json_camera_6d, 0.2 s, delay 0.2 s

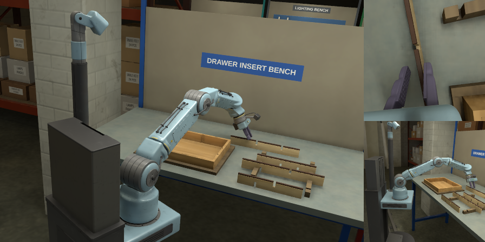R 335 80 1828, 44 89 11, -37 29 -88, 25. Base. Camera 1631, 6 -94 -35
{"arm": {"position": [0.335, 0.080, 1.828], "rotation": [0.815, -0.351, -0.461, -0.371, 0.294, -0.881], "gripper": 0.025}, "base": [0.000, 0.000, 0.000]}

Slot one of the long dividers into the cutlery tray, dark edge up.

{"arm": {"position": [0.334, 0.111, 1.844], "rotation": [0.817, -0.354, -0.455, -0.364, 0.295, -0.884], "gripper": 0.012}, "base": [0.000, 0.000, 0.000]}
